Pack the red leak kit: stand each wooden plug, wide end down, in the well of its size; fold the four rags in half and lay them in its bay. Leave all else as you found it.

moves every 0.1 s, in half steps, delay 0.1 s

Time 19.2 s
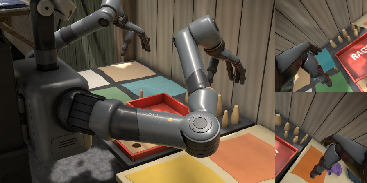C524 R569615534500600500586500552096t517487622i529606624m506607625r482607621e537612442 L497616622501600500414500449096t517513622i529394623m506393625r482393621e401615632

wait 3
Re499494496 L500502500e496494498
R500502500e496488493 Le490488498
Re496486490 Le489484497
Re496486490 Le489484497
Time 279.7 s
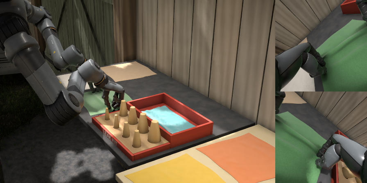C524 R474677616503600501589497545004t516522623i523542622m506543623r487540561e440629513 L451676658503600501411504455001t517475623i523458622m506457622r487459561e376600716

Lr500499497
Rr500501498 Lt500496499
Lr500499498
Rr500501499 Lr500499499
Rr500501499 Lr500499499
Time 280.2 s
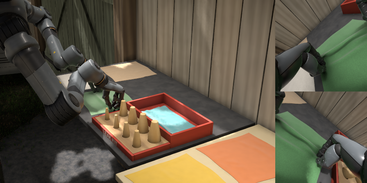C524 R474677616503600502589497545000t517526622i523542622m506543623r487541558e440629513 L451676658503600501411504455000t517471622i523457622m506457622r487458558e376600716

R501504499t501500501i501510504m500509503r500500501 L500502500t500503501i501491503m500490503r500500501
R500504497t500488501i503533506m500526504r500499505 L499502499t500515502i503471505m500475504r500501505
R497504497t500480501i504541503m500543502 L496502498t499524502i504458503m500459503r500502509
Rt500478500i503533500m500534499r500499506 Lt499525501i504463499m500467500
R497506497t500481499i503527497m500527497r500500505 L496506498t499522499i503472496m500474497r500501505
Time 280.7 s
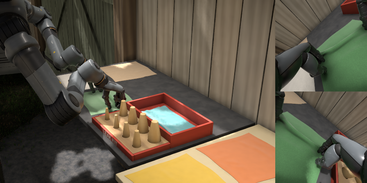C524 R474676616503600502589496545031t517518624i525563628m506567626r487541561e440629513 L450675658504600502411504455028t517479624i525435627m506434626r487459562e376600716

R499506499t500486499i502521495m500518497r500500504 L494508497t500519498i501487497m500489498r500500502
R494506497t500486499i501507498m500505500 Lt500518498i500497500m500496500
R490506495i500501500m500497501 L489506494t500517498i500502501
R489506494t500489499i500497501 L488506492t500516498
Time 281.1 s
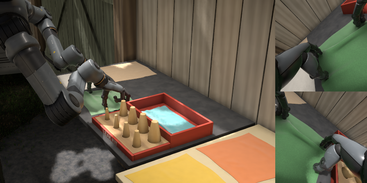C524 R474676616503600502589496545072t517505623i528593623m506595623r487540566e439629513 L451675658504600501411504454067t517492623i528408624m506410624r487460567e376600716

R490506495i500498501e502498496 L490506495t500508499
R493506496t499494499 L493504496t500494501i500503500m500503499r500500499e503498500
R494506497 L494504497t501485501i500506500m500506499r500500497
R494506497t499496500 L496504498t501480500i499509500m500508499
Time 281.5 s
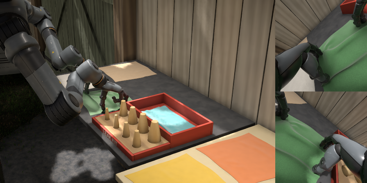C524 R472676615503600502589496545074t517500623i528590625m506590624r487540567e440629512 L449675657503600501411503454072t516499623i527411625m506411625r487460566e376600716

Rt499497500 Lt501484500i500506500m500505500r500500497
Rt500498500 Lt501489500i500504500m500504500r500500497
Rt500499500 Li500503500m500503500r500500497
Lt501495500r500500497
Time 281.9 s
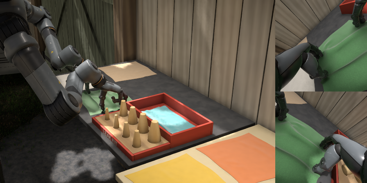C524 R472676615503600502589496545073t516501623i527590625m506590624r487540567e439629512 L448675657503600501411503455053t516489624i527419625m506419624r487460562e376600716

Rt500499500 Lt501496500r500499498
Rt500501500
Lm500500501r500499501
Rt500501500 Lt501497500r500500503
Rt500502500
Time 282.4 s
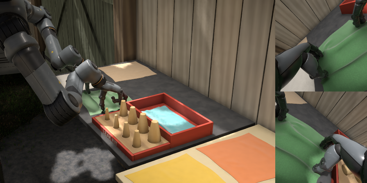C524 R471676615503600502589497545072t517501623i527590625m506590624r487540567e439629512 L448675657503600501411503455052t516489624i526421625m506421624r487459560e376600716

Lr500501503
Rt500503500
hold
Rt501504501 Lt501497500r500500501
Lr500500501
Rt501504501 Li500499500
Rt501505500 Lr500500501
R507506502 L504506504
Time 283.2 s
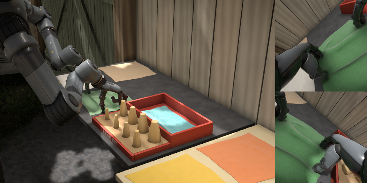C524 R471676615503600502589497545071t517502624i527590625m506590624r487540567e439629512 L448675657503600501411503455052t516489624i526421625m506421625r487460565e376600716

R511506503 L510506507
R514504506t501506501 L514506509
R515504508t501508501 L517504509
R515504508 L517504509t500494500
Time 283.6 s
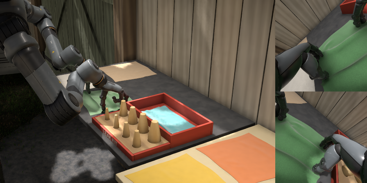C524 R473677615503600501589497545072t517501623i527590625m506590624r487540567e440629513 L449675657503600501411503455056t517493623i527421625m506421625r487460565e376600716

R515504508t500509501 L515504508
R515506505 L515504510
R515506505t500509500 L515504510
R517506506 L517504509
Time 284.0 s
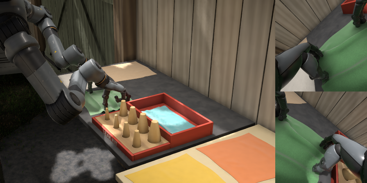C524 R475676617503600501589497545072t517501624i527590625m506590624r487540567e441629514 L452676659503600501411503455056t516493623i527421625m506421625r487460565e377600716

R517506506t501510500 L515504508
R517506506t501510500 L515504508
R517504506 L517504509
R517504506t501510501 L517504509
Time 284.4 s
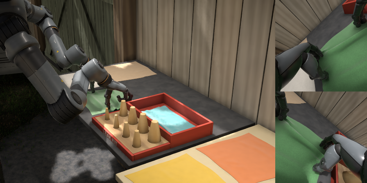C524 R477677618502600501589497545070t517503623i527590625m506590624r487540567e442629515 L454676660503600501411503455056t516493623i527421625m506421625r487460565e378599716

R515506508 L514504509
L511504506
R507506502
hold
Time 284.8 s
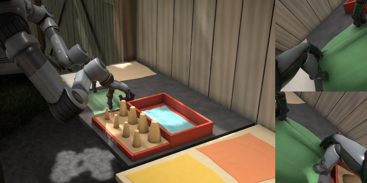C524 R479676619503600501589497545070t516504624i527590625m506590624r487540567e443629517 L456676661503600501411503455056t516493623i527421625m506421625r487460565e378599716

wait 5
R506504500t501503500i500496500m500497500 L503502503
R506500500i500498500m500498500 L503498503500500500500t501495500i500499500m500498500r500500501
R504492502500500500500t500509500i500496500m500496500r500500498 L504492502t501499500i500496500m500496500
R503484500t500504500r500499500 L504486502t500502500i501495500m500494500r500500501
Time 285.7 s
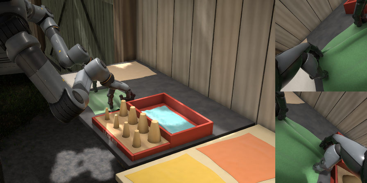C524 R480676619503600501589497545065t517506624i527587625m506588624r487540567e443629517 L457675661503600501411503455052t516489623i527420625m506420625r487460566e378599716

R503476500499500501500t500504500i500496500m500496500r500500499 L503478500499500501500t500503500r500500501
R506472503t500498500i500499500m500499500r500500501 L506472503498500504500
R512474510498500504500 L512474508498500504500i500499500
R519482515497500506500i500501500 L521480511497500506500e513476505
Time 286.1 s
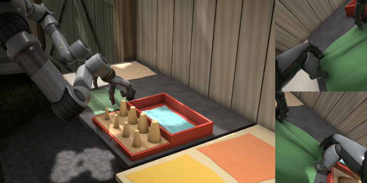C524 R481671620501600501589498545058t517510624i527584625m506585624r487540566e444627517 L458670662501600500411501455060t517491623i527416624m506415625r487460567e378597717

R519488515497500506500 L518488511497500506500
R517494512497500506500 L514494509498500504500
R511496509 L507498504
R507498504 L504498502499500501500
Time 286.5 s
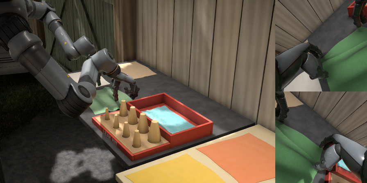C524 R485669622497600498589503545060t517509624i527585625m506585624r487540567e448626521 L461668664498600499411497455060t516492623i527415625m506415625r487460567e380593718

Re506494500
R500500500500500500500
hold
R500500500
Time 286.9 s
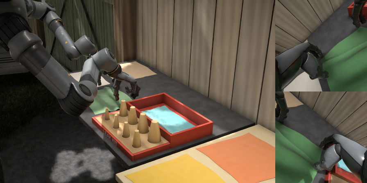C524 R485669623497600498589503545060t517509624i527585625m506585624r487540567e449625522 L461668664497600498411497455060t516492623i527415625m506415625r487460567e381593718

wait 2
R500502500
R500504500 L500504500
R499508501 L500508500
R499512501499500501500 L497510500500500503500
R500516503 L497514500
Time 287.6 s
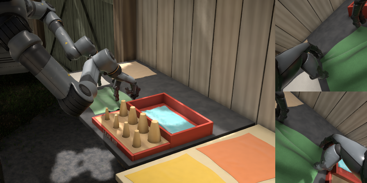C524 R485670623497600498589504545060t517509624i527585625m506585624r487540567e449626522 L461669664497600498411496455060t516492623i527415625m506415625r487460567e381593718

R501518504500500503500 L499518499499500501500
R501520501500500503500 L499520499499500501500
R501518501 L497520500
R500516503499500501500 L497518500499500501500
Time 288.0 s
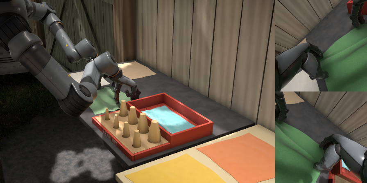C524 R486674623495600497589506545060t517509624i527585625m506585624r487540567e448627523 L461673664495600498411495455060t516492623i527415625m506415625r487460567e381595717

R499514501 L500512500
R500508500 L500508500
R501506499
hold
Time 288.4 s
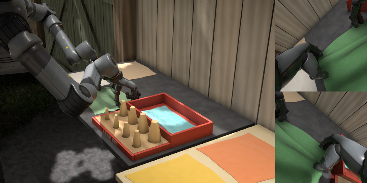C524 R486676624495600497589506545060t517509624i527585625m506585624r487540567e448627524 L461675664495600497411494455060t516492623i527415625m506415625r487460567e381596717

L500504500
hold
Ri500501500m500501501
hold
Lm500501500
Rm500502501
L500504500
L500506500
Ri500501500
Li500499501
hold
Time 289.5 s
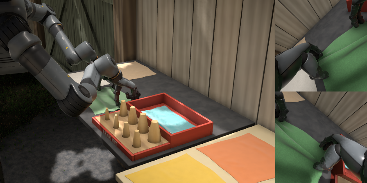C524 R486676624495600497589505545060t517509624i527585625m506585625r487540567e448627524 L461675664496600497411495455060t516492623i527415625m506415624r487460567e381597717

hold
R504506502m500502500 L506506503
R508506503 L511506506
R513504505m500503500 L515506508m500499500
R514504506m500504501 L517506509i500495499
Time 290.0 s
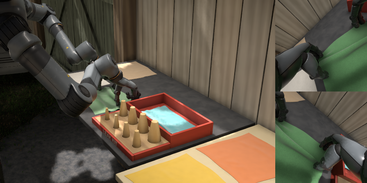C524 R486676624495600497589506545059t517508624i527584625m506584624r487540567e448627525 L462675664496600497411495455058t516492623i527419625m506416625r487460567e381597716

R514504506i500501500 L517506509i501492499
R514504506m500504501 L517506509
R514504506 L518504511i501491500
R514504506m500505501 L518504511i501492500
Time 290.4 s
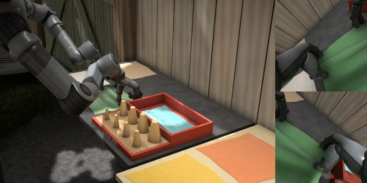C524 R488676625495600497589506545059t517508624i527584625m506584624r487540567e449627526 L465676665495600497411495455058t516492623i527418624m506416624r487460567e383597716

R514506506i500502501 L518504511i501492500m500498501
R514506506 L515504510m500498501
R514506506i500503500m500506501 L515504510
R514506506 L517504509m500497500
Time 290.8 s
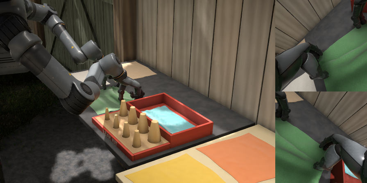C524 R490676626495600497589506545059t517508624i527583625m506584625r487540567e450627527 L467676667495600497411495455061t516492623i527412624m506416625r487460567e384597716

R514506506 L518504511i500498500m500496500
R514506506i500504500 L518504511i500499500e513492499
R514506506 L517504509i500500501e513492499
R514506506m500506501 L517504509i500499500e509500497
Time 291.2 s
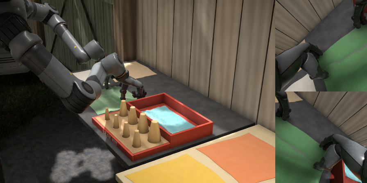C524 R492676627495600497589506545061t517508624i527586625m506584625r487540567e450626529 L470676668495600497411494455062t516492623i527413625m506415624r487460567e385596716

R514506506i500501499m500506500 L517504509i500499500
R514506506 L517504509
Rm500507501
Ri500501500m500507501 L507504504i500495500m500499501
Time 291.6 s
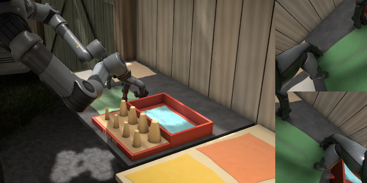C524 R495676629495600497589506545061t517508624i527586624m506585624r487540567e451626530 L473676670495600497411494455060t516492623i527416625m506414624r487460567e387596715

Ri500500501
Ri500499501 Lm500499501
Ri500498500 Lm500499500
Ri500499500m500503501
Rt500505500i500498500m500498500r500500499
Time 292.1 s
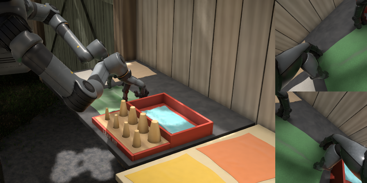C524 R495676629495600497589505545061t517508624i527586625m506586624r487540567e451626531 L473676670495600497411495455061t516492623i527414625m506415625r487460567e387596715

Rt500510499i500496500m500495499r500500497
Rt500510499i500495500m500494499 Li500498500
R503504500497500508500m500494500r500500497
R503500500492500515500t500502500i500495500m500496500r500500497 Li500498500
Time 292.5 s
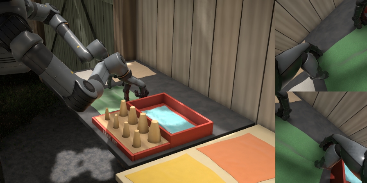C524 R495676629495600497589506545049t517517623i527584625m506581624r487540564e451626531 L473676670495600497411495455061t516492623i527414625m506415625r487460567e387596715

R503500500491500517500r500500497e519484518
R504500502491500517500t500499500m500499500r500501498 Li500499500
R507502502t500493501i500498500m500504501r500500505
R510504505497500506500t500490500i500502500m500507501 L503504503
